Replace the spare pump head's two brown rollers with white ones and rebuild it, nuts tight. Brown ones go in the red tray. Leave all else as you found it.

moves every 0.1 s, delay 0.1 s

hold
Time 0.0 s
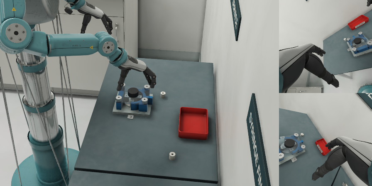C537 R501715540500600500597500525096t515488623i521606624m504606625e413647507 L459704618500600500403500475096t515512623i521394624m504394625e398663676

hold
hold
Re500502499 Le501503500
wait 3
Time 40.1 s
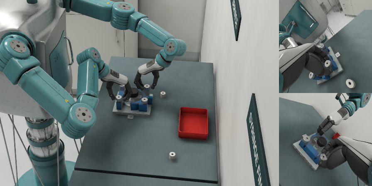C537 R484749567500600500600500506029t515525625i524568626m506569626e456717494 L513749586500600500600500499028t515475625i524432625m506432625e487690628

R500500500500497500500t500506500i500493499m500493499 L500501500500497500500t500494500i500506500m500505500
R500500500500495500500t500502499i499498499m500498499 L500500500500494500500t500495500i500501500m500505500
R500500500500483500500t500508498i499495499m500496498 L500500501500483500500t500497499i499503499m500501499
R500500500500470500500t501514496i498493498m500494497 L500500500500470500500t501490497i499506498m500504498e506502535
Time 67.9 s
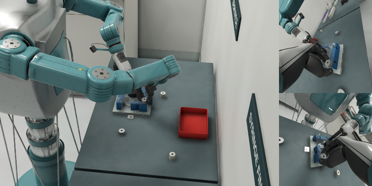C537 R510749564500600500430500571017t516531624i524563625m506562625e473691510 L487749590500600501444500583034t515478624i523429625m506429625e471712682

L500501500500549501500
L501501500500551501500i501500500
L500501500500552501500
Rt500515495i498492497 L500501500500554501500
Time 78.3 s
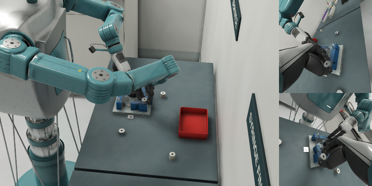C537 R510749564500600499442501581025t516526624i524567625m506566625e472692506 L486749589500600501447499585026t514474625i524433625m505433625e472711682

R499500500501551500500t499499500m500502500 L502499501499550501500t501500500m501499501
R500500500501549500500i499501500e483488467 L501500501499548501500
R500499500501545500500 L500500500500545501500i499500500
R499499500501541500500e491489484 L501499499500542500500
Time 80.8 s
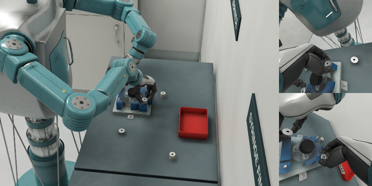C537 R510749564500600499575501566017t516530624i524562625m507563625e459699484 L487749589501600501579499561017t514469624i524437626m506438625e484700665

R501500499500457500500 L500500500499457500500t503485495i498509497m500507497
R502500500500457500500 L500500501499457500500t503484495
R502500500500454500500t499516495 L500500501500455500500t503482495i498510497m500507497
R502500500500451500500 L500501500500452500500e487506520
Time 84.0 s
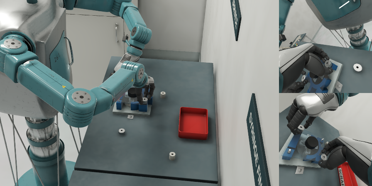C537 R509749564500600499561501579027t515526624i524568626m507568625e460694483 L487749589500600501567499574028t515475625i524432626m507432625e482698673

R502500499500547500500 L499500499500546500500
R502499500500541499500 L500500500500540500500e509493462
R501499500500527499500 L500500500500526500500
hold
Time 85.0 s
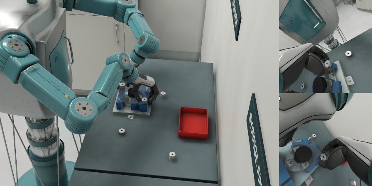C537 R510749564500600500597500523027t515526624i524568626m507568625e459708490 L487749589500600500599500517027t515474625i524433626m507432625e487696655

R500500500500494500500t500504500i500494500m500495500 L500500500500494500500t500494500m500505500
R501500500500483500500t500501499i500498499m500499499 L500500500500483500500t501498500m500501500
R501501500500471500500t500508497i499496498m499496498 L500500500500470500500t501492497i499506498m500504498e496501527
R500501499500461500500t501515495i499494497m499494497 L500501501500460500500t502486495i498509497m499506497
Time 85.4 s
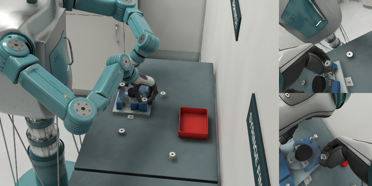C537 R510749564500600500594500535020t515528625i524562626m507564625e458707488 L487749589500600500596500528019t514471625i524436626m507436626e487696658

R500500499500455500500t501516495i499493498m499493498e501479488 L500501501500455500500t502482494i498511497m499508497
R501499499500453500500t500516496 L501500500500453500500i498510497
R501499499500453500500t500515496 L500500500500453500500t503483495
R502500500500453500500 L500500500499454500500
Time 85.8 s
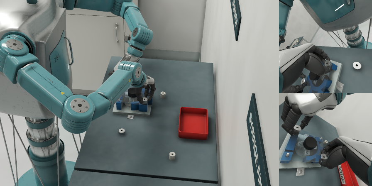C537 R510749564500600499556501583017t516530624i524562625m506562625e458700484 L487749589500600501561499579016t514469624i524438626m506438625e483697673

R502500500500453500500i498492498m500493497 L500500500499454500500
R502500500500453500500 L500500500500454500500
R501500500500453501500 L500500500500453500500
R501500500500452501500 L500500500500452500500
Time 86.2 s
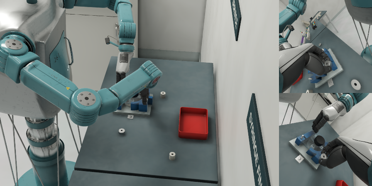C537 R510749564500600499491501600017t517531624i524563626m506562625e464699492 L487749589501600501498499600016t514470624i524438626m506438625e478696684

R501501501500450500500e522489550 L500501500500451500500
R501501501500447500500t498514495i499491497 L500501499500447500500
R501500501499446500500 L501500499499445500500
R501500501499452500500e512484558 L501500500499452500500
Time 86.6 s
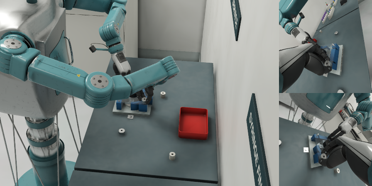C537 R510749564500600500427500569017t517531624i524563626m506562625e472696512 L486749589500600501433499574016t514469624i524438626m506438625e476704680

R500500501499464500500 L500500500500463500500
R500500501499480500500e502490525 L500500499501480500500
hold
L500500500501499500500
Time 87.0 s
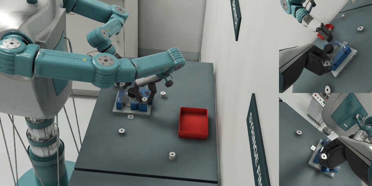C537 R510749564500600500403500523017t516531624i524563625m506562625e475691530 L487749589500600499404500530016t513470624i524438626m506438625e477713668

Lt504483495m500506497
Rt498512497i499492498m500494498 L501500499501500500500t503489497i499506498m500504498
R500500501500500500500t499505499i499496499m500497499 Lt502495499i499503499m500502499
R501500501500501500500t501500500i500501500m500501500 L500500500501501500500t500499500i500499500m500500501
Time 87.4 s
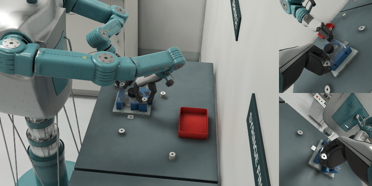C537 R510749564500600500403500522017t516531624i524563625m506563625e475690530 L487749589500600500404500529017t514470624i524438626m506438625e477713668

R501501501500511500500t500499500 L500500500501511500500t500501500i500499500m500499500
R500501501500526500500t500498500i500501500m500501500 L500501500500526500500t500501500i500498500m500498500
R500501500500540500500t500497500i500501500m500502500 L501501500500541501500t500502500i500498500m500498500
R500500499500551500500t500497500i500502500m500503500e489508438 L500501501500551501500t500503500i500496500m500496500
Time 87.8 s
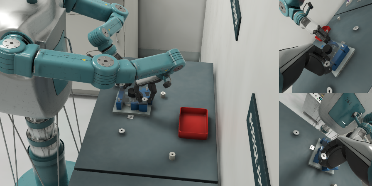C537 R510749564500600500408500539020t516529624i525565626m506564625e475691524 L487749589500600500411500545021t514472625i524437626m506436625e477711672

R499499499500554500500t500499500 L501500501500553500500t501504500i500495500m500495500
R499499499500551500500 L501500501500550500500t501502500m500497500e503467518
R499500500501547500500i499502500 L501499500499547501500
R499500500501546500500t499499500m500501500 L501500501499546501500t501499500
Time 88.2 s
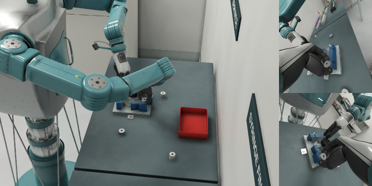C537 R510749564500600499459501591025t516527624i525567626m506567625e469694500 L486749589501600501465499594029t514476625i524432626m506431625e476699684

R499500500501545500500e483494467 L501500500500545501500
R500500500501543500500t499498500 L501500499500544500500i500501500
R500500500501542500500m501501500 L500500500500542500500m501500500
R499500501501541501500e490505488 L500500500500541500500
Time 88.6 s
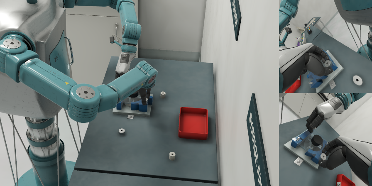C537 R510749564500600499523501597027t515526624i524569626m506568625e462692486 L487749589500600501529499596028t515475625i524431626m506431625e480693680

R498500502501543501500e489529497 L500499500500544501500
R500500500500547500500e489544507 L500500500500548500500
R502499499500549499500 L500500499500548500500
R502499499500544499500 L500500499500543500500
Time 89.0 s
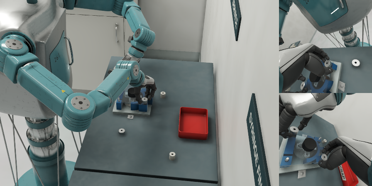C537 R509749564499600499576501565028t515525624i524569626m507569625e458701484 L487749589500600500581500559028t515475625i524432626m507431625e485694667

R502500500500533499500 L500500500500532500500
R501500500500517500500 L500500500500516500500
R500500500
hold
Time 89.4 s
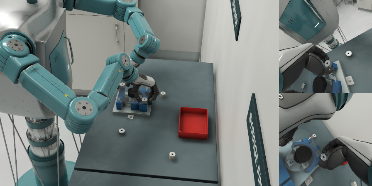C537 R510749564500600500597500523028t515525624i524569626m507569625e459707490 L487749589499600500599501516028t515475625i524432626m507431625e488694654

hold
Rt500504500i500494499m500495500 Lt500494500i500507500m500506500
R500501500500498500500t500509500m500490500 L500500501500498499500
R500500500500497500500t500509501i500494500m500495500 L500500501500497499500t500494500i500507500m500506500
R500500500500494500500t500497500i500496500m500495500 L500500500500494500500t500499500i500502499
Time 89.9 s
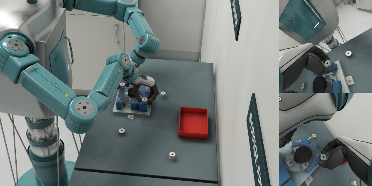C537 R510749564500600500597500524021t515528624i524564625m507564625e459707490 L487749589500600500599500517020t515471625i524436626m507436626e488694655

R500501500500483500500t500501499i500501500m500498499 L501501500500483500500t501493498i499505498m499503498
R500501500500471500500t500508497i500498499m499495498 L501501500500471500500t502486495i498508497m499506497e496500527
R499501500499461500500t501516496i499496498m499493497 L500500501500461500500t502481494i498511497m499508496
R500500500500454500500t501519495i499492498m499491497e500480488 L500500500500454500500
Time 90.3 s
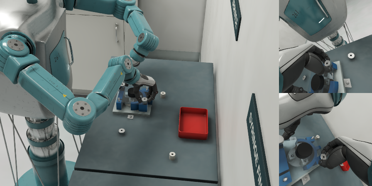C537 R510749564500600500589500546020t516528624i524563625m507562626e458705486 L487749589500600500592499540017t515470624i524437626m506437625e487695661

R500500500500453500500 L500500500500453500500t502483495
R501500500500454500500 L500499500499453500500t503483495
R501500500500454500500t500517495 L500500500499454500500
R501500500500454500500 L500500500499455500500
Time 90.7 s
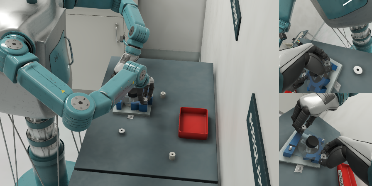C537 R510749564500600499541501591017t516530624i524562625m506562626e459698484 L487749589501600501547499588016t514469624i525438626m506438625e482694677

R501501500500454500500 L500500500500455500500
R501501500500454501500 L500500500500455501500
R501501500500454501500 L500500500499454501500
R501501500499452500500 L500500500500453500500
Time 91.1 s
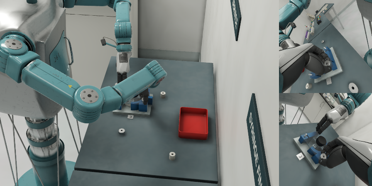C537 R510749564500600500476500597017t517530624i524563625m506561626e466699496 L487749589500600501483499599016t514469624i525438626m506438625e478694685

R500501500499448499500e522485554 L500500499500448499500
R500501501499446500500t498516495i498491497 L500500499500445499500
R500501501499451500500 L501500499500450500500
R500501500499460500500e507485549 L501500499500461500500
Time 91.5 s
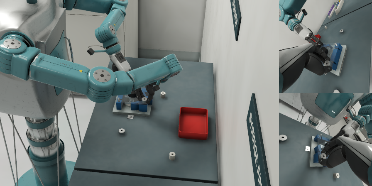C537 R510749564500600501417500556017t517531624i524563626m506562626e474694517 L486749589500600500421500562016t514469624i524438626m506438625e478705677

R500500500499476500500 L501500500500477499500
L501500500
L501500499501498500500
hold
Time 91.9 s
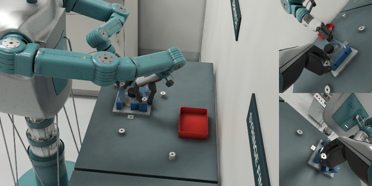C537 R510749564500600501403500522017t516531624i524563625m506562626e475690530 L486749589501600499404501529016t513469624i524439626m506438625e478711668

Lt505482495m500507498
Rt499508498i499495499m500495498 Lt503491498i499505499m500503499
R500501500499500500500t500499500i500499500m500499500 L501500500501501500500t499500500i500501500m500500499
R500501500499509500500i500501500m500501500 L500500500501509500500t500501500i500499500m500499500
R500501500499523500500t500498500i500501500m500501500 L500500500501523500500t500501500i500498500m500498500
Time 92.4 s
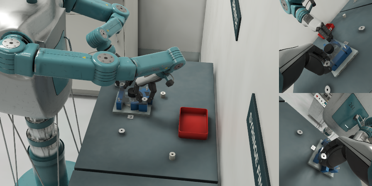C537 R510749564500600501403500524019t516530624i524564626m506563626e475690530 L487749589501600500405501530019t513471625i525438626m506437625e479711668

R500501500499537500500t500498500i500502500m500502500 L501501500501538501500t500501500i500498500m500498500
R499501499499549500500t500497500i500502500m500503500e490508441 L501501501501549501500t500502500i500497500m500497500
R499500499500554500500t500497500i499504499m500504499 L500500501500553501500t501504499i500494499m500495500
R499500499501551501500 L500500500499551501500t501503499i499495499m500497500e501467521
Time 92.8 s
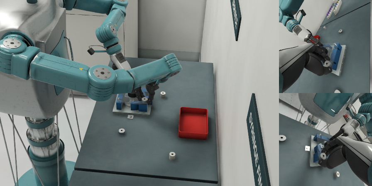C537 R511749564501600499432501573024t516527624i524567626m506566626e473693513 L487749589500600502437499578024t513473625i525435626m506434625e477704679

R499500499501548501500i500501500m500503500 L501500500499548501500t501501500
R499500500500546500500e481497459 L502499501499546500500
R499500500500544500500t499499500 L502499500499544500500i500501500
R499499500501542500500m501500500 L501500499500543500500i500501500
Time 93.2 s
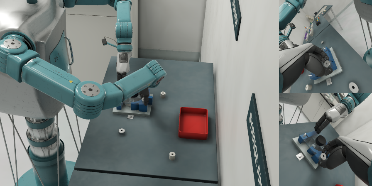C537 R510749564500600498496502600028t516526624i524569626m506569626e466694492 L487749589501600500502500600029t514475625i524431625m506432625e479692684

R499500500501541500500 L500500500500542500500t501500500
R499500501501541500500m500499499e490499486 L500500500500541501500
R498500502501542500500e489520494 L500500500500542501500
R499500501501546500500e488541503 L500500499500546500500
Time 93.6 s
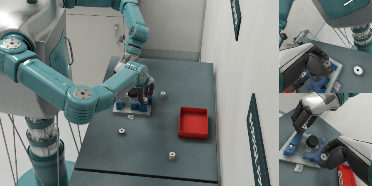C537 R510749564500600499553501585028t515525624i524569626m506569625e461691483 L487749589500600500559500581028t515475625i524432625m506432625e483692676

R502500499500549500500e493541512 L500500499500549500500
R502500499500546499500 L500500500500545500500
R502499500500537499500 L500500500500536499500
R501500500500522500500 L500500500500521499500
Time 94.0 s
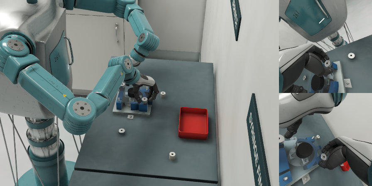C537 R510749564500600500594500535028t515525624i524569626m506568625e458705487 L487749589499600500596501528028t515475625i524432625m506432625e487693659

R500500500
hold
hold
Rt500503500i500496500m500497500 L500500500501499500500t500496500i500502500m500503500
R500500500500498500500t500505500i500494500m500492500 L500500500501498500500t500494500i500508500m500508500
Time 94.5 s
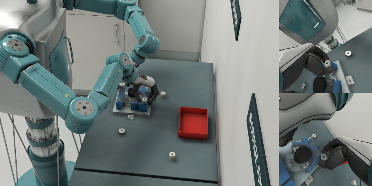C537 R510749564500600500597500523028t515525624i524569626m506568625e459707490 L487749589500600500599500516028t515475625i524432625m506432625e488693655

R500500500500497500500i500494500m500496500 L500500500500497500500i500509500m500507500
R500500500500494500500t500502500i500494500m500495500 L500500500500494500500t500495500i500502500
R500500500500483500500t500503499i499498499m500499499 L500501501500483500500t500496499i499501499m500501499
R501501499500471500500t500509497i499496498m500496498 L501501500500471500500t501490497i499504498m500503498e496500527
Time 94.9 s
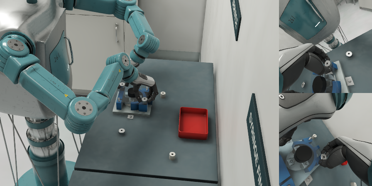C537 R510749564500600500596500527020t515528625i524563626m506564625e459707490 L487749589500600501598500521019t515471625i524437626m506437626e488693656

R500501499500461500500t500513497i499496498m500495498e497482484 L500500500500462499500t502484495i499508498m500507497
R500500499500456500500t500514496i499495498m500494498 L500500500500456499500t503483495
R501500499500454500500t500514496i499494498 L500500501499454500500t502489497i499506499m500505499
R501500499500454500500t500515495i499492498m500492497 L500500501499454500500m500505498
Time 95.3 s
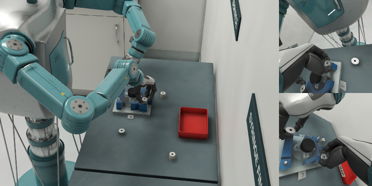C537 R510749564500600499570501572018t516530624i524562625m506563625e458701484 L487749589501600501574498567017t515469624i524437625m506438625e485692669

R501500500500454500500 L500500500499454501500t502487496i498507498e489491530
R502500500501455500500 L500500500499455501500t502485495i498508497m500507497
R502500500501456500500t499514496 L499500500500457500500t502484495e491502518
R501500500500456500500 L499500500500457500500
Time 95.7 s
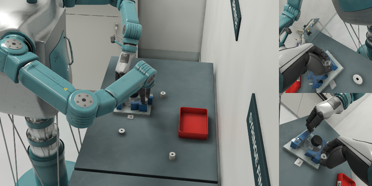C537 R510749564500600499511501599017t517530624i525562625m506562625e462699488 L487749589500600501517499599017t515469624i524437625m506437625e480690682

R501500500499455500500 L500501500500455500500t503484495
R501500500499453500500 L500500499500453500500
R501501500500449500500e522484554 L500500499500449500500
R501501501500446500500 L500500499500446500500
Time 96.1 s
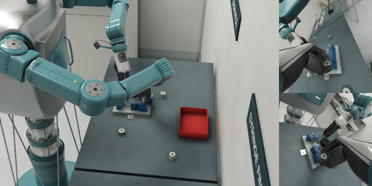C537 R510749564500600500448500585017t517531624i525562625m506563625e470698504 L487749589500600501454499589017t515469624i524437625m506437625e478696684

R501500501499450500500t497514496 L500500499499449499500
R500500501499458500500e509486551 L501500499500457499500
R500500501499473500500 L501500499500473500500
L501500499501489500500
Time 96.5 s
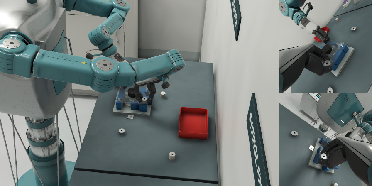C537 R510749564500600500405500532017t517531624i525562625m506563625e475691526 L486749589500600500407500538017t515469624i524437625m506437625e480707671

hold
hold
Rt498512496i498494498m500493497 Lt503486496i499506499
R501501501500503500500t499505499i499497499m500497499 L501500499501504500500t501494498i500503499m500503499
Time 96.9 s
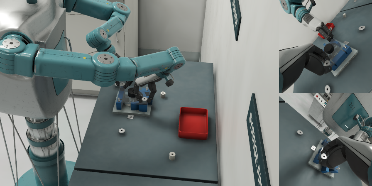C537 R510749564500600500403500522017t516531624i525562625m506563625e475690530 L486749589500600500404500528017t514469624i524437625m506437625e480709668

R501501501500515500500t500499500i500501500m500501500 L501500499501516500500t500501500i500499500m500499500
R500501500499530500500m500501500e498503466 L501500499501530500500t500501500e498483527
R500501500500544500500t500498500i500501500m500501500 L500501500501544501500t500501500i500498500m500498500
R500500499500553500500t500497500i500501500m500502500 L500501501501553501500t500501500i500497500m500497500
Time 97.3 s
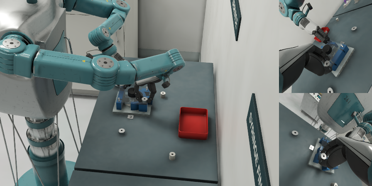C537 R510749564500600499410501543020t516529624i525564626m506564625e475691523 L487749589501600500413500549020t515472624i524436625m506436625e479705673

R500499499501553500500t500496500i500503500m500503500e482507440 L501500501500553501500t499502500i500496500m500497500e498467527
R499499500501549500500t500498500 L501500501499548501500i500498500m500497500
R499500500501545501500i500502499 L502500501500545501500t500502500
R499500500501543501500 L502500500500543501500
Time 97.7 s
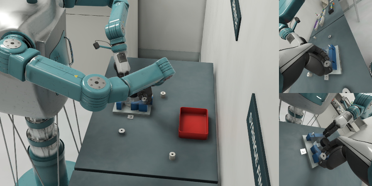C537 R510749564501600499462501592026t516526624i525567626m506567625e469693499 L486749589500600501469499595025t514473624i524433625m506433625e478693684

R499500500501542500500i499501500e484492469 L502499499499541500500i500499500
R499500500501541500500t500499500m500501500 L501499499499541500500
R499500500501541500500 L500499500500541500500
R499500501501540500500t499499500e490504488 L499500500500541501500
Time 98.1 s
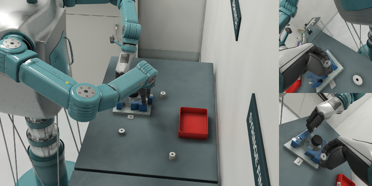C537 R510749564500600499523501597027t516526624i524569625m506568625e462691486 L487749589501600501529499596027t515474624i524432625m506432625e481689680

R499500501501543500500e489528496 L499500500500544501500
R500500500500548500500e490544507 L500500499500548500500
R502499499500549500500 L500500499500548500500
R502499499500544499500 L500500500500543500500
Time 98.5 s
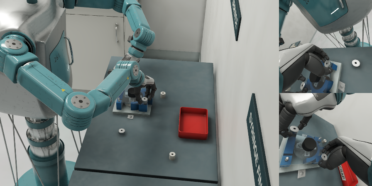C537 R509749564500600499576501565028t515525624i524569625m506568625e458700484 L487749589500600500581500559027t515474624i524432625m506432625e486691667

R501499500500533499500 L500500500500532500500
R501500500500517500500 L500500500500516499500
R501500500
hold
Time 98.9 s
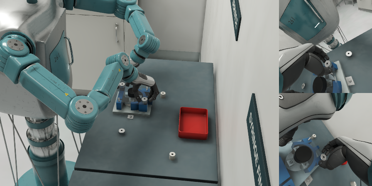C537 R510748564500600500597500523028t515525624i524569625m506568625e459706490 L487748589500600500599500517027t515474624i524432625m506432625e488692655

hold
Rt500501500i500497500m500498500 Lt500497500i500501500m500502500
R500501500500498500500t500507500i500495500m500495500 L501501500500499500500t500495500i500507500m500507500
R499501500500497500500t500510500i500495500m500495500 L501501500500497500500t500495500i500510500m500505500
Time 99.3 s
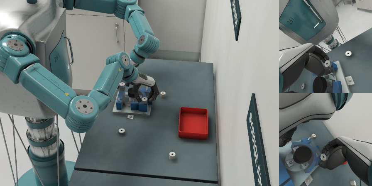C537 R510749564500600500597500523026t515526624i524567625m506567625e460706490 L487749589500600500599500516025t515473624i524432625m506433625e488691655

R499500500500494500500t500499500i500494500m500495500 L500500500500494500500t500495500i500504500m500505500
R501500500500483500500i500494500 L500500500500483500500t501498499i500501499m500501499
R501501500500471500500t500505499i499498499m500498499 L501500500500470500500t501491497i499503498m500504498
R500501500500460500500t501514497i499497498m500496498 L500500500500460500500t502485495i498507498m500507497e493499536
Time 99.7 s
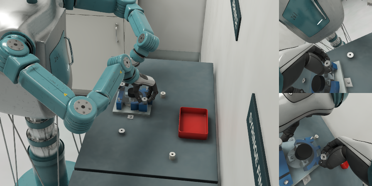C537 R510749564500600500591500541021t515527624i525562626m506563626e459705488 L487749589500600500594500534019t515470624i524436625m506436625e488692658

R499500500500453500500t501520495i498495498m500494497e503467486 L500500500500453500500t502484495i498508498m499508497
R500499500500453500500i499493498e510461494 L500500500500453500500
R501499500500456500500m500493497 L500499500499456500500
R501499500501458500500 L500499500499458500500
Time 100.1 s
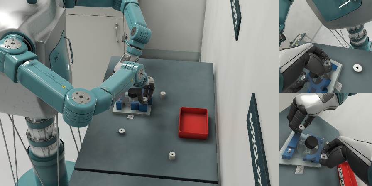C537 R510749564500600499548501588017t516531624i524562625m506563625e460694483 L487749589501600501554499584017t515469624i524437625m506438625e484691673

R501499500501458500500 L500500500500458500500
R501500500500457500500 L500500500500458500500e491500517
R501500501500456500500 L500500500500457500500
R501500501500456500500 L500500500499456500500
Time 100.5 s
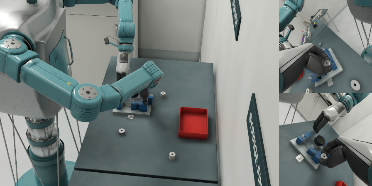C537 R510749564500600500489500599017t517531624i524563625m507563625e464694490 L487749589501600501496499600017t515469624i524437625m506438625e480689683

R500500501499455500500 L500500499499455500500
R500500501499451500500e521491552 L500500499500452500500
R500500501499446501500 L501500499500447500500
R500500501499448501500 L501500499500448500500
